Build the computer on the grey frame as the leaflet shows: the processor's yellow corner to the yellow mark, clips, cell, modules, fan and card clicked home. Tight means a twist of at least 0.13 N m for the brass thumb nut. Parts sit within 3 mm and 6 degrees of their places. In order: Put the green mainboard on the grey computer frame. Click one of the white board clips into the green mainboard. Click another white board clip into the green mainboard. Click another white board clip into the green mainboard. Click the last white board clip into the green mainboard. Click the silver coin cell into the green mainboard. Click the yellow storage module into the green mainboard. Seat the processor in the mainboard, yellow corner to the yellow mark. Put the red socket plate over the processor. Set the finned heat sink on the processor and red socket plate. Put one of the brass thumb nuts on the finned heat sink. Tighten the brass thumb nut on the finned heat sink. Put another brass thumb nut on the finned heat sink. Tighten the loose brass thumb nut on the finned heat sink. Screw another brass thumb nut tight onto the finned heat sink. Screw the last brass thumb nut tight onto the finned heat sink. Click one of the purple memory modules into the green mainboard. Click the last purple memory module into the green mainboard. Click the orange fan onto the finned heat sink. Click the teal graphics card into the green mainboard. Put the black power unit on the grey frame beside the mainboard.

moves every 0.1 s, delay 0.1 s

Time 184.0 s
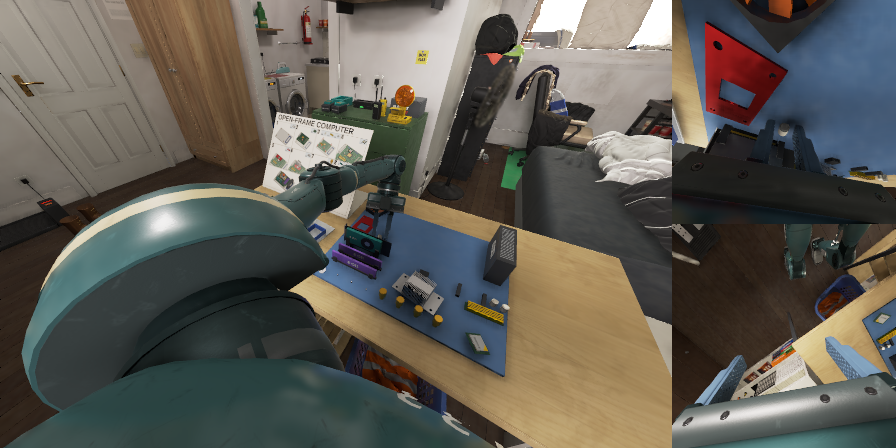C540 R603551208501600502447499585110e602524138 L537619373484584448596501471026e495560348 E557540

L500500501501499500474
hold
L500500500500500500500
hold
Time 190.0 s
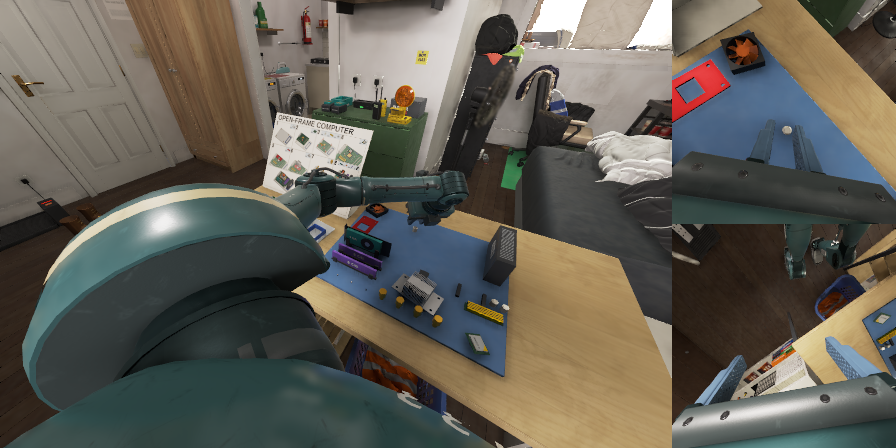C540 R603551208501600502447499585110e602524138 L566611382496587549600499510026e493562347 E557540

L500500499485487497500
L501499498485488496500
L501499499486488496500
L501499499487487495500
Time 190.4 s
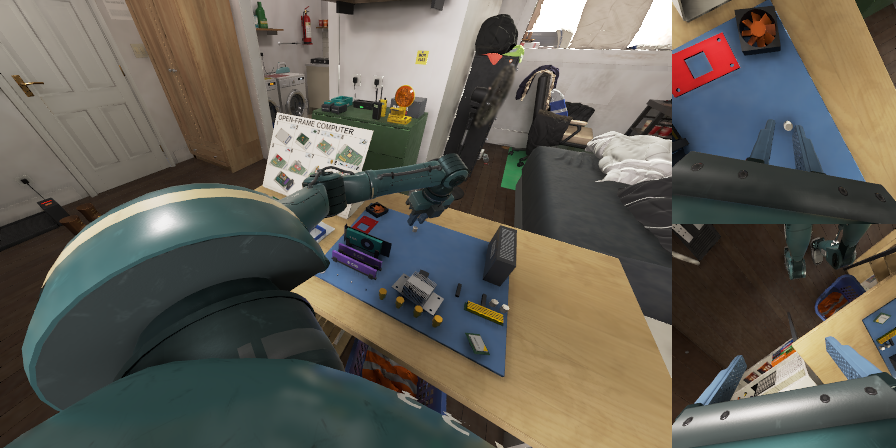C540 R603551208501600502447499585110e602524138 L566611382493596528596499528026e497562346 E557540

L501499499487487494500
L501499499487487493500
L502499499487487493500e501496501
L503499500487488493500
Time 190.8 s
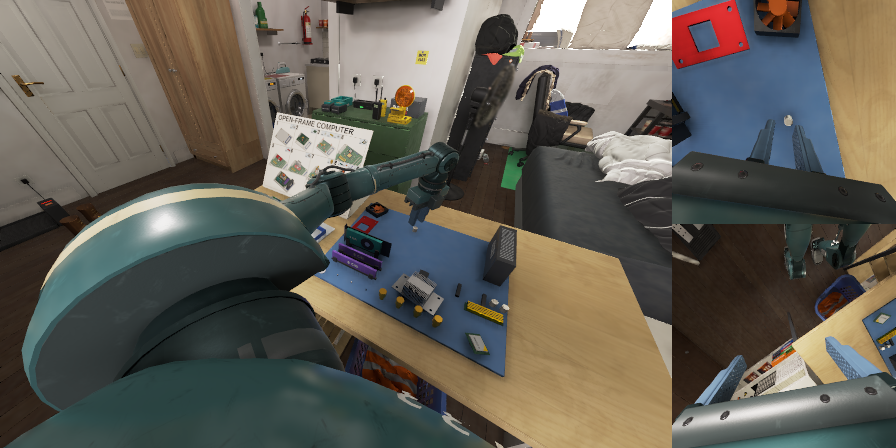C540 R603551208501600502447499585110e602524138 L566611381499600504587499549026e500561346 E557540

L503497501488488492500
L503497500489488491500
L502498500490488491500
L502498500491490492500
